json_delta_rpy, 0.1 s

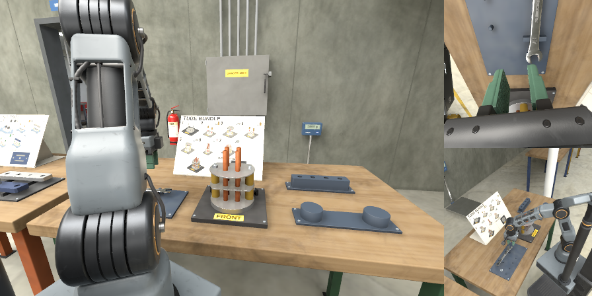R 363 287 148, 0 0 -100, 87 49 0, 28. Base. Camera -77 -261 392, 83 49 -28, 50 -86 -1

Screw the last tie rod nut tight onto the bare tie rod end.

{"arm": {"position": {"x": -9.2, "y": 20.5, "z": -9.8}, "rotation": {"roll": -0.2, "pitch": -0.4, "yaw": 8.2}}}
